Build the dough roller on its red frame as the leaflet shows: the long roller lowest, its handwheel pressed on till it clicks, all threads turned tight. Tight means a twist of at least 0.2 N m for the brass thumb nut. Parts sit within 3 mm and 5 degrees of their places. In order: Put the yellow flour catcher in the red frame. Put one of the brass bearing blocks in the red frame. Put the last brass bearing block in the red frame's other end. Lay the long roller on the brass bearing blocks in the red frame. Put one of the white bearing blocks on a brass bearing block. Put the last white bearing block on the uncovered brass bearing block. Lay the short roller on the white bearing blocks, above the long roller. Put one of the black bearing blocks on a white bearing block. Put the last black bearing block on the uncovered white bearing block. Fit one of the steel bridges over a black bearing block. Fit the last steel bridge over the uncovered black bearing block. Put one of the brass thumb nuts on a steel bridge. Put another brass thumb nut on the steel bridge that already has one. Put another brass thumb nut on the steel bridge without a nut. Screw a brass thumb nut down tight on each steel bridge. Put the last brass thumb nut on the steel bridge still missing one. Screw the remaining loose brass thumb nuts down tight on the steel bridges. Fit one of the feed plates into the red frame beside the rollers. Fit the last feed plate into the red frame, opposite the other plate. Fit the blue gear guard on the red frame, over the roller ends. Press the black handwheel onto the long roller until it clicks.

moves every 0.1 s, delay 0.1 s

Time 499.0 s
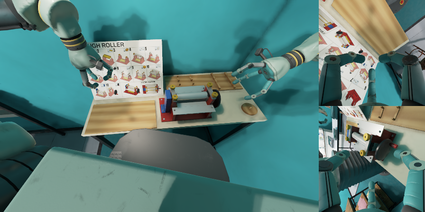C555 R590580336425565492566574484115t500435646i557532646m444532647e636537270 L438577337501600500487500401035t500526633i522487632m478487633e380517297

done
